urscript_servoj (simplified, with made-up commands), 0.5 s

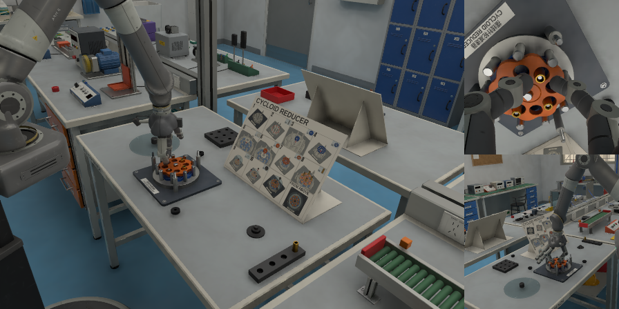R joints 9 36 -8 121 14 24 -65, 511 -112 87, 7 3 -100, 90 44 7, 20, tips 0 -23 176, 30 124 158, 0 21 178, -30 123 159. Torso joints 833. Base. Camera -371 -853 722, 77 41 -48, 48 -88 2
servoj([0.1535, 0.6274, -0.1317, 2.1162, 0.2432, 0.4183, -1.1410])
rq_move(221)
set_thumb([0.000, -0.023, 0.176])
set_index([0.030, 0.124, 0.158])
set_middle([0.000, 0.021, 0.178])
set_ring([-0.030, 0.123, 0.159])
set_torso([0.833])
set_base([0.000, 0.000, 0.0000])

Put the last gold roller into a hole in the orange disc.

servoj([0.1261, 0.5394, -0.2227, 2.1216, 0.2208, 0.5322, -1.1439])
rq_move(214)
set_thumb([0.000, -0.025, 0.176])
set_index([0.030, 0.124, 0.157])
set_middle([0.000, 0.023, 0.178])
set_ring([-0.030, 0.125, 0.157])
set_base([0.000, 0.000, -0.0004])
